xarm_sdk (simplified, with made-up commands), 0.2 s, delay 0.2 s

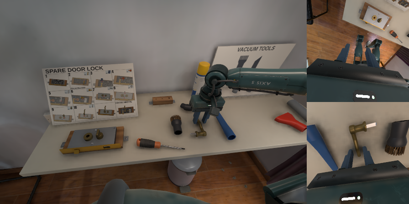R 413 -298 22, 0 3 -100, 16 99 3, 30. L 322 222 311, 1 0 -100, 1 -100 0, 48. Base. Head -14 41. Camera 111 -21 441, 73 -19 -66, -25 -97 0
right.set_servo_cartesian([412.8, -297.8, 21.9, 178.5, -0.5, 170.7])
right.set_gripper_position(228)
left.set_servo_cartesian([321.6, 221.6, 311.1, -180.0, -0.4, 0.8])
left.set_gripper_position(369)
base.move(0.0, 0.0, 0.0)
head.move(-14.3, 41.3)

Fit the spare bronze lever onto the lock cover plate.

right.set_servo_cartesian([412.7, -297.8, 15.9, 178.4, -0.4, 170.7])
left.set_servo_cartesian([321.5, 221.6, 311.1, -180.1, -0.3, 0.8])
